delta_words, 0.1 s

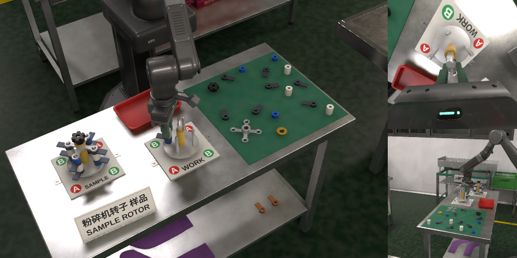R -110 1013 937, 0 100 1, -24 0 -97, 20. Base. Camera 1802, -2 73 68, 100 3 0

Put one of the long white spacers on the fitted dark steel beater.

R right 0 tipaway 0 close 6 B500500500
